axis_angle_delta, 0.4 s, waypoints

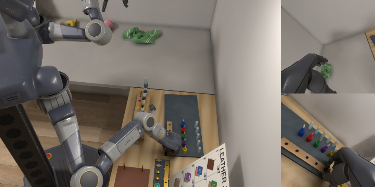R 475 -373 28, 0 0 -100, 89 -46 0, 7, tips 15 31 125, 16 63 126, 6 43 74, -10 40 66, -21 39 59. L 478 262 381, 0 0 -100, -100 0 0, 96, tips 15 12 123, 21 -106 124, 4 -106 125, -13 -107 122, -28 -104 102. Base. Camera 97 -908 1041, 28 63 -72, 91 -40 0

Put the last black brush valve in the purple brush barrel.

right position: 0.0 -0.1 -0.1; rotation: 0.77 -0.26 -0.58 0.1; gripper: 0.0; thumb: 0.1 0.8 -0.2; index: 0.1 -0.8 -0.2; middle: 0.0 0.0 -0.3; ring: 0.0 0.0 -0.3; little: 0.0 0.0 -0.2
left position: 0.0 0.0 0.0
base: 0.0 0.0 0.0
